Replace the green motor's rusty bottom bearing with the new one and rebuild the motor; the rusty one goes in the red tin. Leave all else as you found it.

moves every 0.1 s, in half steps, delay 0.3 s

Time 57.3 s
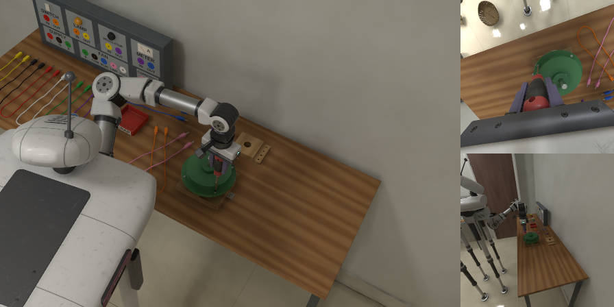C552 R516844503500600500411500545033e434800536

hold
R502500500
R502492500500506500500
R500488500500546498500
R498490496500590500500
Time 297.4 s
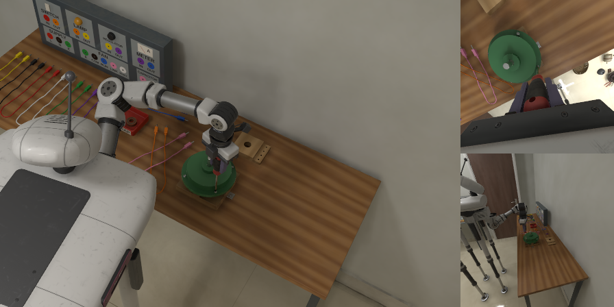C552 R516843504500600501570501428033e436808539

R498490498498456500500
R498494500498408500500
R498498500500382500500
R498500500500376500500e484462484
R498500498500374500500e490478490
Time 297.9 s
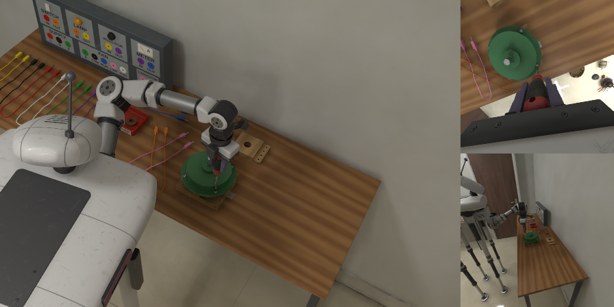C552 R516842504500600500583500444033e436806538

R500500498498376500500e498496498
R500500498500376500500e500504502
R500500498500376500500e500502502
R500500498500374500500e500500500
R500498498500374500500e502504502
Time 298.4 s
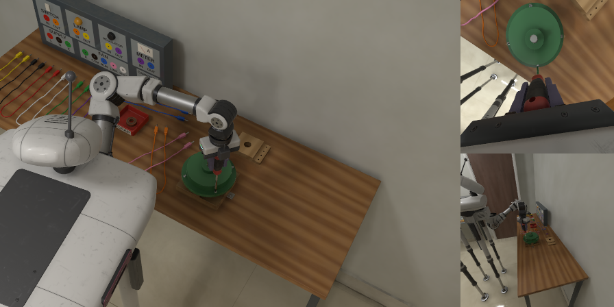C552 R515842503500600499587500549033e432798535

R500500498500376500500e504506502
R502500498500376500500e502496498
R502500498500374500500e504500500
R502498500500374500500e502496498
R502500500500376500500e500494498
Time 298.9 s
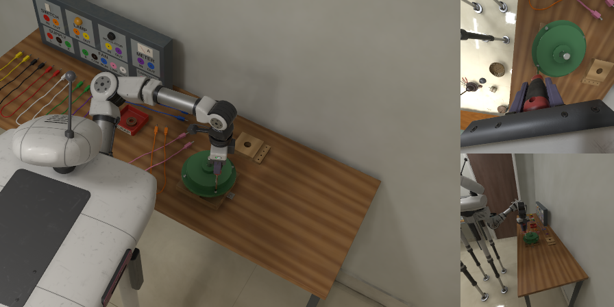C552 R515842503500600500495500600033e433799536

R502500500500376500500e502500500
R502500500500374500500e504504502
R502500502500374500500e502500500
R502498502500376500500e502502500
R502500502500378500500e498488494
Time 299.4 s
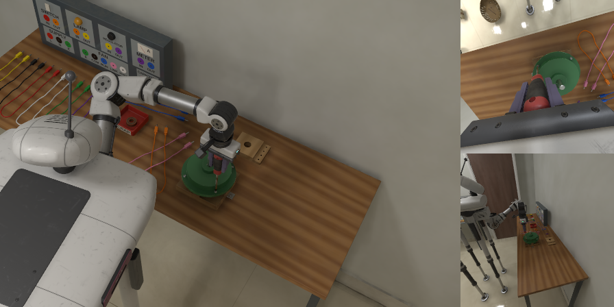C552 R516842503500600500408500539033e433798535

R500502502500396500500e494478490
R500504502500418500500e498496498
R500510500498454500500
R500516500498488500500
R500512498500526500500e506522510
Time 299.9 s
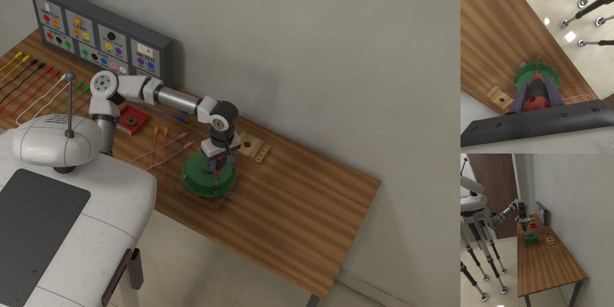C552 R516842503500600501419500441033e433796534

R500510498500560500500e512536516
R500510500500592500500e512538516
R500508500498614500500e510540516
R498508498500624500500e514546516
R500508498500626500500e506528510
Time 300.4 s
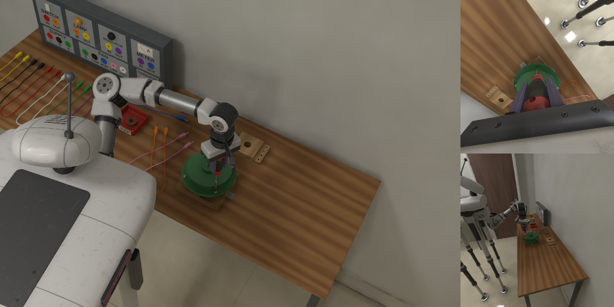C552 R516844503500600501412500453033e434800536

R498508500498626500500e500518506
R498508500498626500500e494504502
R498508500498628498500e494506502
R498508500498628500500e496510504
R500508500498626500500e496506502
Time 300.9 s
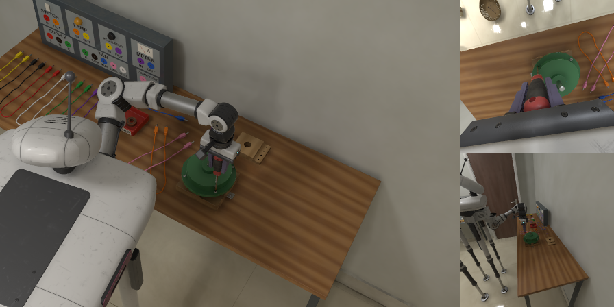C552 R516844503500600501417499556033e437807539

R500508500498626500500e498512504
R500508500498626500500e496504502
R500508500498628500500e490500502
R500508500496628500500e496506502
R500508500496628500500e496506502
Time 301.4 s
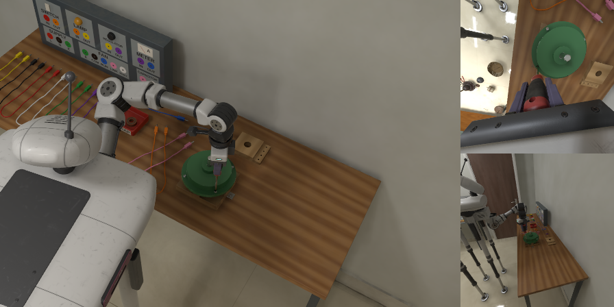C552 R515844503500600501514499599033e436807539

R500508500498626500500e500512504
R500508500498626500500e498506502
R502508500498628500500e500506502
R502508500496628502500e502510504
R502508500498626502500e502504502
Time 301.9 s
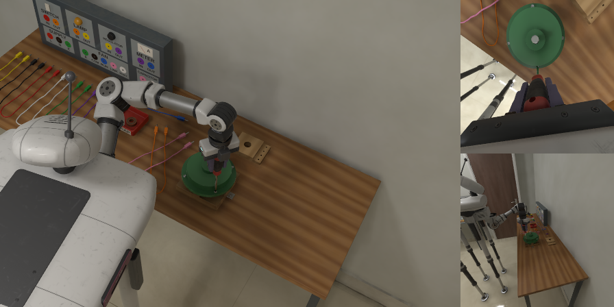C552 R515844503500600501595499532033e435807539

R502506498498618502500e502506502
R500506498498578500500
hold
R500506500498508502500
hold
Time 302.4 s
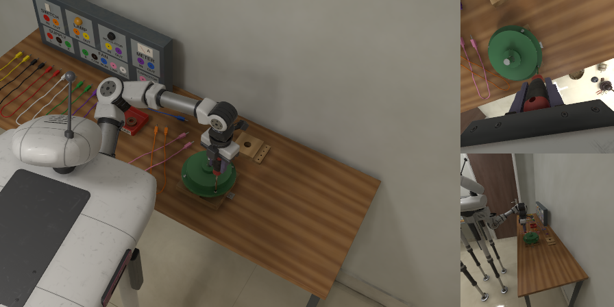C552 R516844504500600501574500433033e436808539

hold
R498498498498504500500
R498490498498498500500
R498490498498456500500
R498494500498408502500
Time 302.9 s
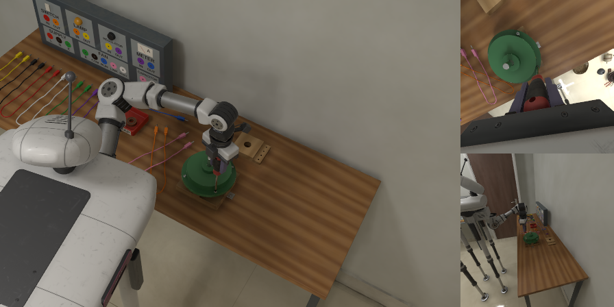C552 R516844504500600501570501428033e437808539

R498498500500382502500
R498498498500376500500e482458484
R498500498500376500500e486472488
R500500498500376500500e494490496
R500500498500374500500e498500500
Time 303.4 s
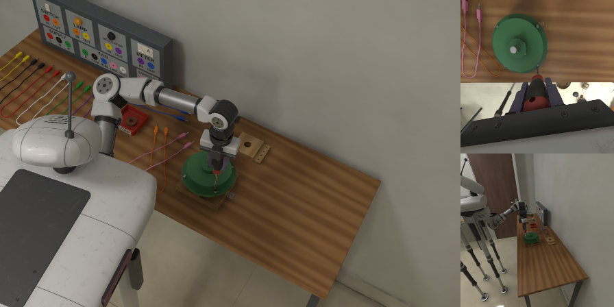C552 R515842503499600500599501484033e434801537

R500500498500374500500e498500500
R500500498500376500500e500504502
R502500498500376500500e502506504
R502500498500376500500e502500500
R502500498500374500500e502500500
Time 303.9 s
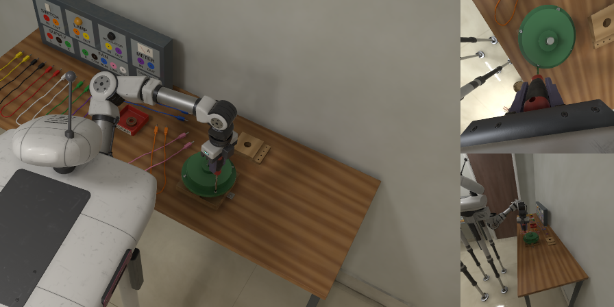C552 R515842503500600500557500582033e432798535

R502498500500374500500e504506502
R502500500500376500500e504504502
R502500500500376500500e502498498
R502500500500374500500e504502500
R502498500500374500500e504504502
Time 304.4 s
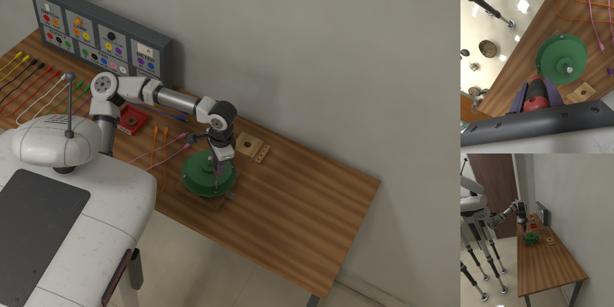C552 R516842503500600500452500587033e433799536

R502500502500376502500e502498500
R500500502500376502500e502498500
R500500502500378500500e498488494
R500502502500394500500
R500504502500418500500
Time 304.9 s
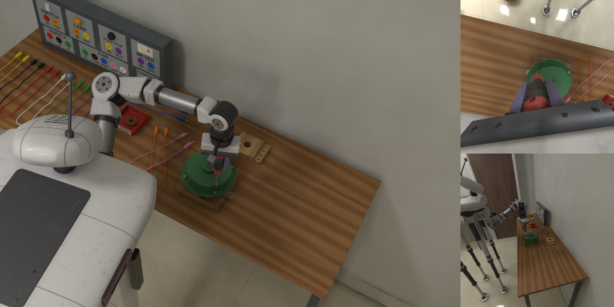C552 R516842503500600500400500495033e433799536

R500510500500454500500e494484492
R500514500500488500500e500504502
R500512500500526500500e504522512
R500510500500560500500
R500510500498592500500
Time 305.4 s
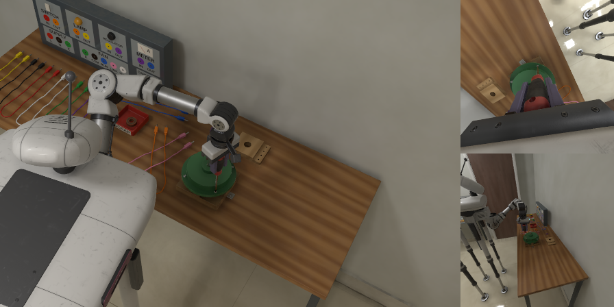C552 R516844503500600501428500431033e432794533

R500508498498614500500
R500508498500624500500e512546518
R500508498500626500500
R498508500498626500500e508540514
R498508500498628500500e502522508
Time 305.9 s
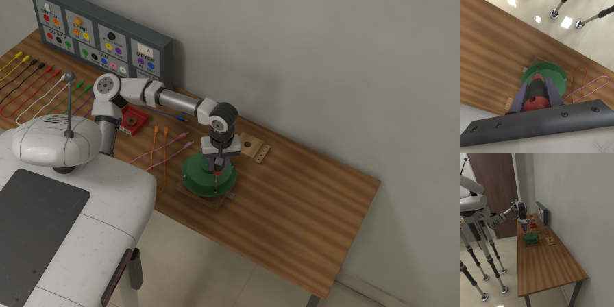C552 R516844503500600501400500493033e434801537

R498508500498628498500e492504502
R498508500498626498500e494506502
R500508500498626500500e498506502
R500508500498628500500e498506502
R500508500498628500500e498512504
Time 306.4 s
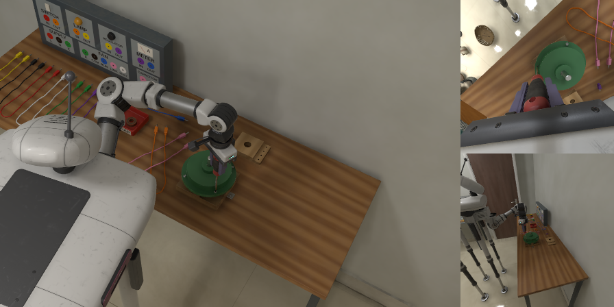C552 R515844503500600501450499586033e436807539

R500508500498626500500e496506502
R500508500498626500500e500512504
R500508500498628500500e498506502
R500508500498628500500e498506502
R500508500498626500500e500506502
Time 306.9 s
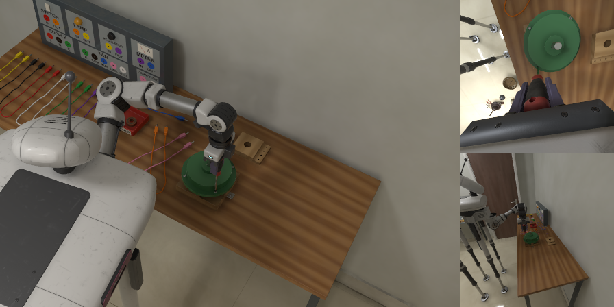C552 R515844503500600501555499584033e436807539

R502508500498626502500e498498500
R502506500498628502500e502502500
R502506500498628502500e502506502
R502506500498620502500e504510504
R500506498498578502500e502504502
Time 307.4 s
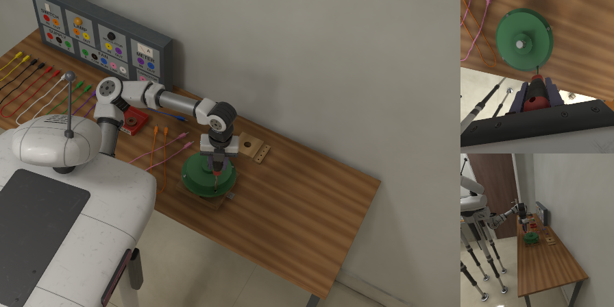C552 R515844504500600501599500488033e435807539

hold
hold
hold
R500498500498506502500
R500490500498500502500
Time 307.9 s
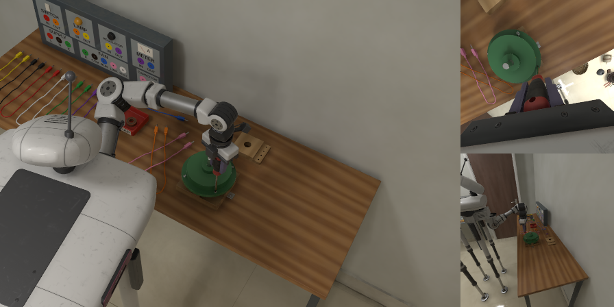C552 R516844504500600501570500429033e436807539

R498490498498458500500
R498494498500408500500
R496498498500382500500
R498498500500376500500e484466486
R498500500500374500500e492486494
R500500498500374500500e498494498
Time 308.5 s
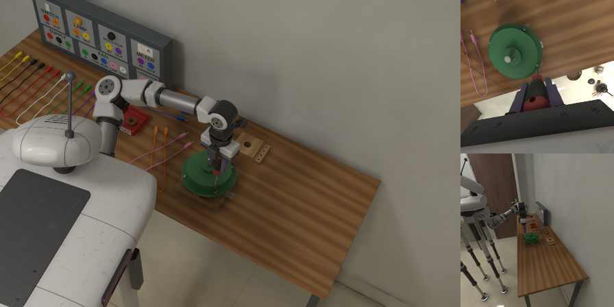C552 R515843503500600500588500452033e434803538

R500500498500376500500e500500500
R500500498500376500500e498498498
R500500498500376500500e498496498
R500498498500374500500e500500500
R502500498500374500500e502504502
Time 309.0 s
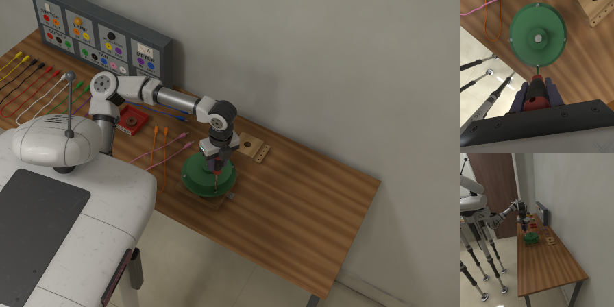C552 R515842503500600500581500558033e432798536

R502500498500376500500e502500500
R502500498500376500500e502502502
R502500498500374500500e502506504
R502500500500374500500e502500500
R502500502500376500500e502500500
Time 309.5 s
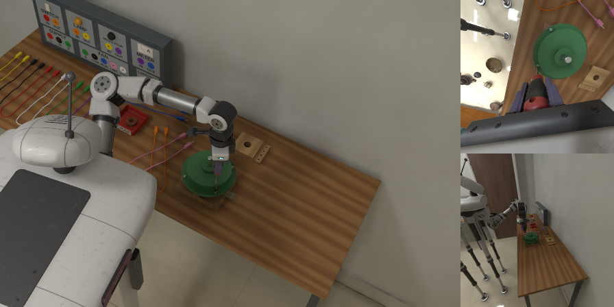C552 R515843503500600500483500599033e433798535

R502498502500376500500e504506502
R502500500500374500500e504504502
R502500502500374500500e502500500
R500500502500378500500
R500502502500396500500e496484492
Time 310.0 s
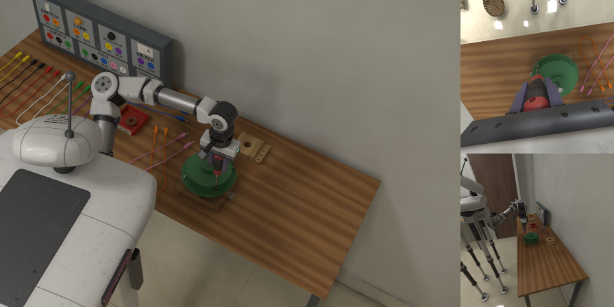C552 R516842503500600500404500528033e433799536

R500504500500418500500e500500500
R500510500498454500500
R500514500500488500500
R500512500500526500500
R500510500500560500500
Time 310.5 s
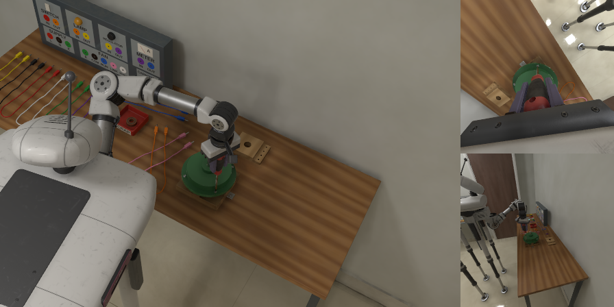C552 R516843503500600501423501436033e433797535

R500510500500592500500
R500508498500614500500
R500508498500624500500
R500508500498626500500e508534512
R500508500498626500500e502522508
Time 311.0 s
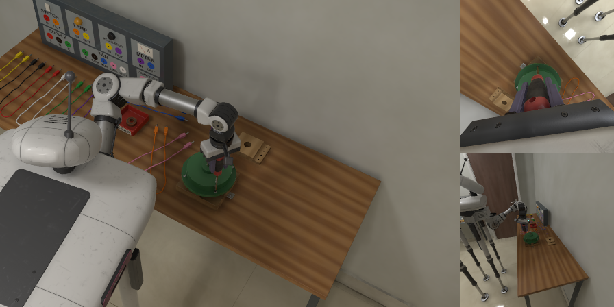C552 R516844503500600501408500462033e434802537

R498508500498626498500e494506502
R498508498498628498500e496508502
R498508500498628498500e494502500
R500508500498628500500e494498500
R500508500498626500500e498506502
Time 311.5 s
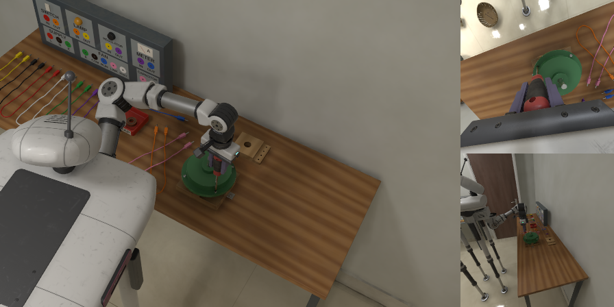C552 R516844503500600501424499565033e437808539

R500508500498626500500e496506502
R500508500498626500500e496510504
R500508500498626500500e498506502
R500508500498628500500e496504502
R500508500496628500500e500512504
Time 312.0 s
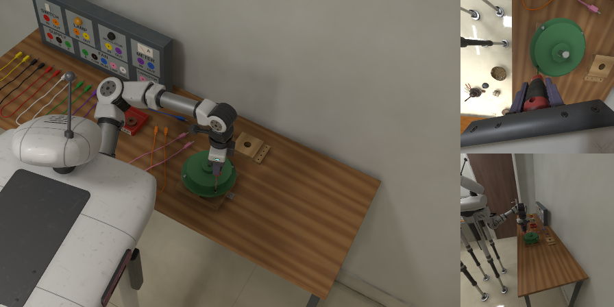C552 R515844503500600501525499597033e436807539

R500508500496626500500e498506502
R502508500498626502500e500510504
R502508500498628502500e502502500
R502508500498628502500e502506502
R500508500498618502500e500504502
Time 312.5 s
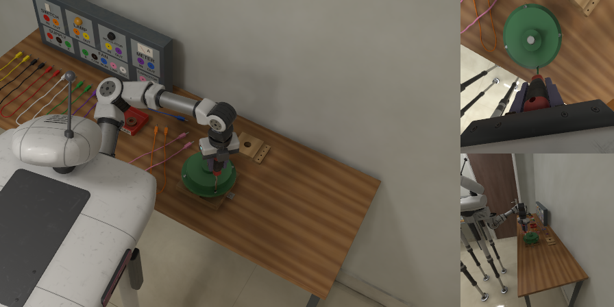C552 R515844504500600501598499521033e435808539

R500508498498578502500e502506502
hold
hold
hold
R498498500498506502500
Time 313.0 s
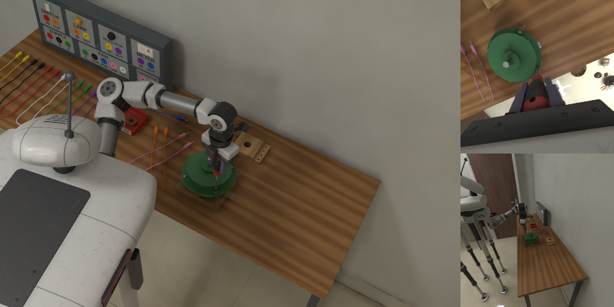C552 R516844504500600500572500430033e436808539

R498490500498500502500
R498490498498456500500
R498494498500406500500
R498498500500382500500
R498500500500376500500e484460484
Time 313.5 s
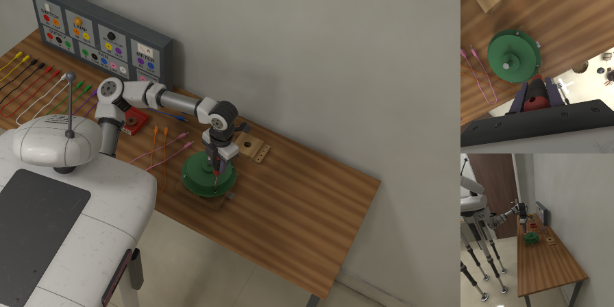C552 R516843504500600500571500430033e436808539

R498500498500376500500e490478490
R500500498500376500500e498496498
R500500498500376500500e502508504
R500500498500374500500e500504502
R500500498500374500500e498498500
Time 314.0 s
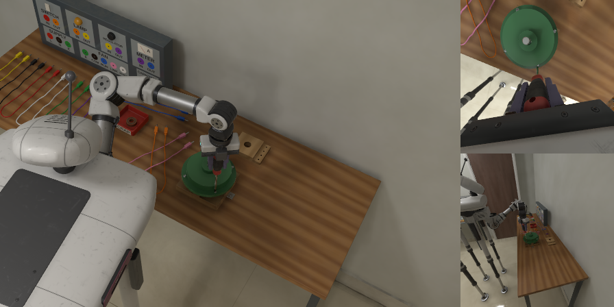C552 R515843503500600500596500528033e432798535

R500498498500374500500e502504502
R502498498500376500500e502506504
R502500498500376500500e502500500
R502500498500376500500e502500500
R502500500500374500500e500496498
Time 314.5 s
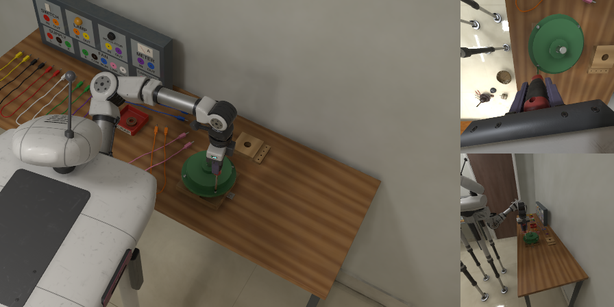C552 R515843503500600500516500599033e432799536

R502500500500374500500e500494498
R502500500500374500500e502500500
R502500500500376500500e504506502
R502500502500376500500e502500500
R502498502500376500500e504504502
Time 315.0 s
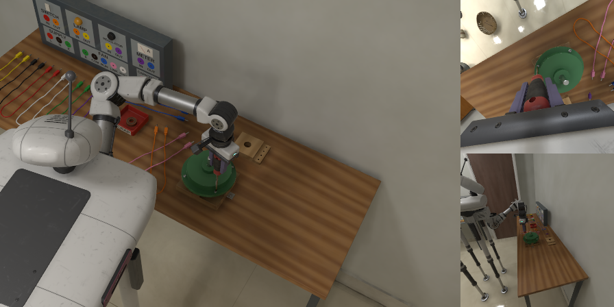C552 R516843503500600500418500558033e433798535

R500500502500378500500e498488494
R500502502500394500500
R500504502500418500500e494480490
R500510500500454500500e502512506
R500516500498488500500e508530514
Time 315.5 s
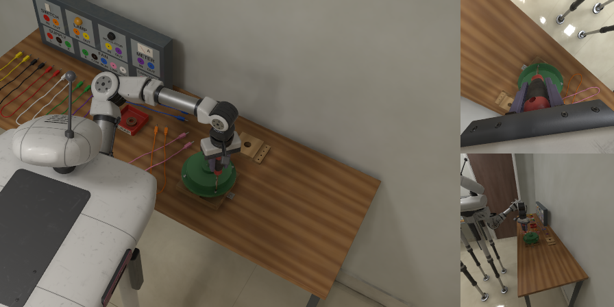C552 R516843503500600501411500454033e433798535

R500512500500526500500e508532514
R500510498500560500500
R500510500500592500500e508534514
R500508500498614500500e510540516
R500508498498624500500
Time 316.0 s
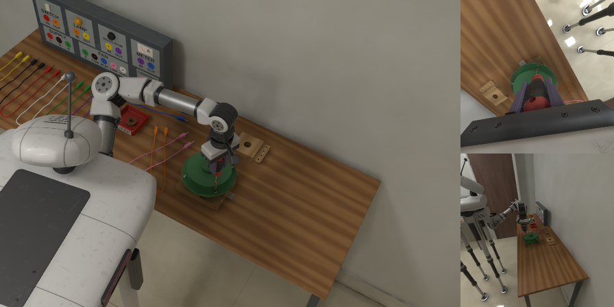C552 R516844503500600501420501441033e433799536

R500508498500626500500e506528510
R498508498500626500500e500518506
R498508500498628498500e494506502
R498508500498628500500e494504502
R500508500498626500500e496508504
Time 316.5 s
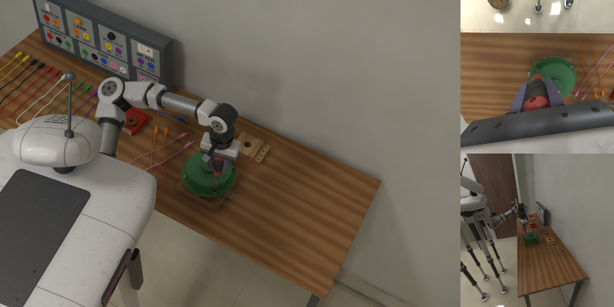C552 R516844503500600501407499536033e437807539

R500508500498626500500e496506502
R500508500498628500500e498512504
R498508500498628498500e494506502
R498508500498628500500e492498500
R500508500498626500500e496506502
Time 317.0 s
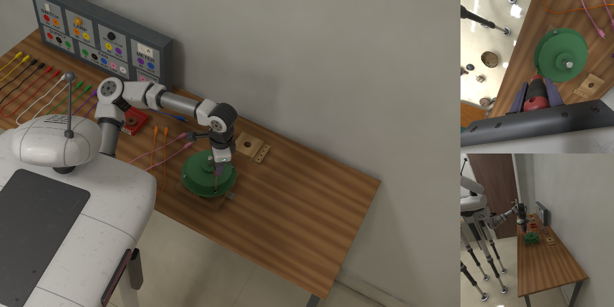C552 R515844503500600501491499600033e436807539

R500508500498626500500e498502500
R502508500498626502500e502506502
R500508500498628502500e500504502
R502508500498628502500e500506502
R500508500498628502500e500506502
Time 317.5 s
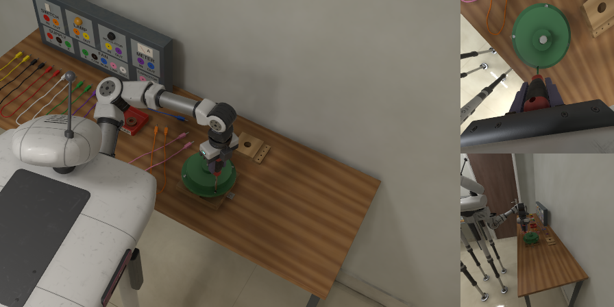C552 R515844503500600501585499552033e435807539

R502508500498626502500e498504502
R502508500498618502500e504506502
R500508500498578502500
hold
R498506500498508500500
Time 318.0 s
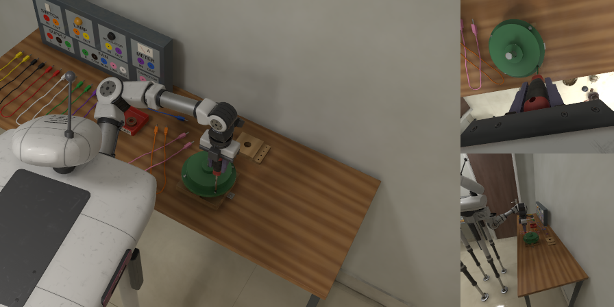C552 R516844504500600501585500447033e436807539

hold
hold
R500498498500504502500
R500490498500500502500
R498490498498456502500
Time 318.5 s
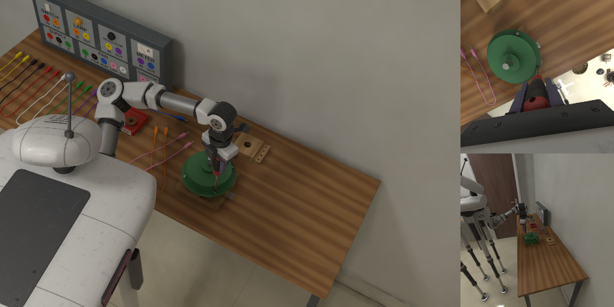C552 R516844504501600500570500428033e436809539

R498494500498408500500
R498498500500382500500
R498498498500376500500e482460484
R498500498500374500500e488472488
R500500498500376500500e496492496
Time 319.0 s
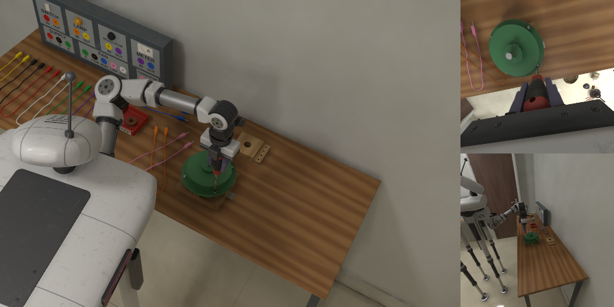C552 R515843504500600500593500462033e435804538

R500500498500376500500e498500500
R500500498500376500500e498500500
R500500498500374500500e500502502
R500500498500374500500e502506504
R502500498500376500500e502500500
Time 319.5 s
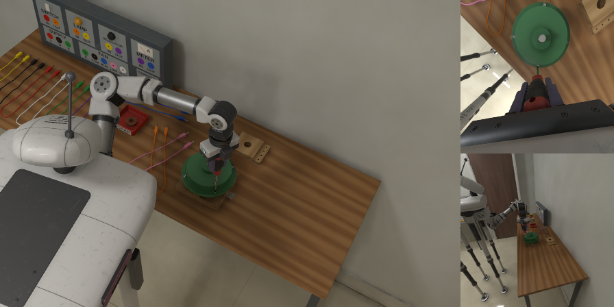C552 R515843503500600500575500567033e432798535

R502500498500376500500e502500500
R502500500500374500500e504506502
R502500500500374500500e504504502
R502500500500376500500e502500500
R502498500500376500500e504504502
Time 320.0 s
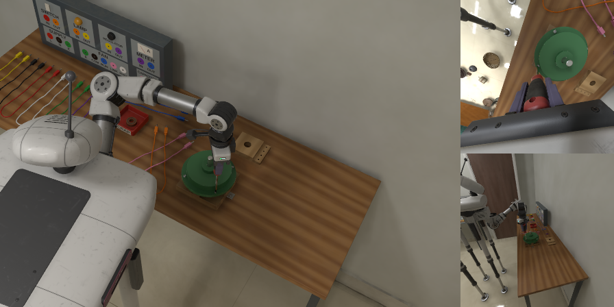C552 R515843503500600500472500596033e433798536

R502498500500374500500e500496498
R502500502500374500500e500496498
R500500502500374502500e502500500
R502500502500378500500e500494498
R502502502500396500500
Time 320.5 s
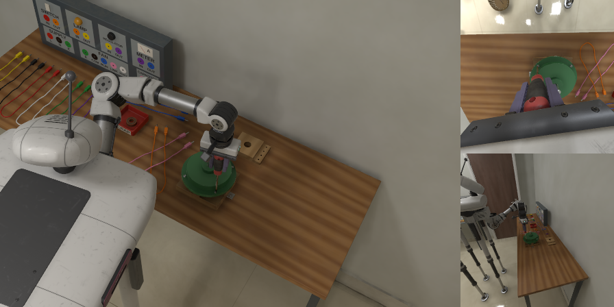C552 R516843503500600500401500517033e433799536

R500504502500420500500
R498512500500454500500
R500516500500486500500
R500512500500526500500
R500512500500560500500e510538518
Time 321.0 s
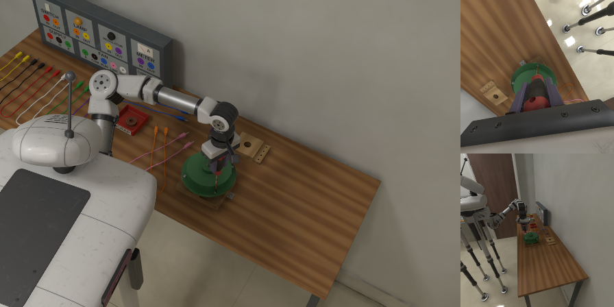C552 R516844503500600501426500433033e432795534

R500512500498590500500e515554524
R500510500498610500500
R500510498500618500500e510544518
R500510498500620500500e510542516
R500510498498620500500e506534512
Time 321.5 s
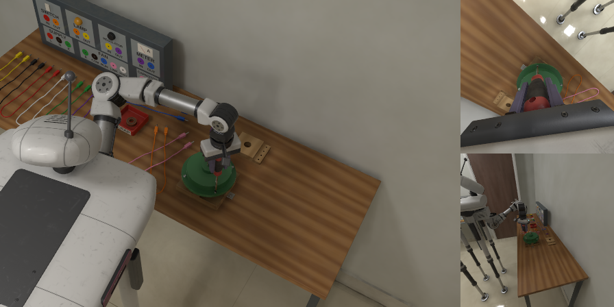C552 R516844503500600500404500470033e434799536

R500510500498622500500e500522508
R498510500498622498500e496516506
R498510500498622498500e496516506
R500510500498620500500e494506502
R500510500498620500500e498510502
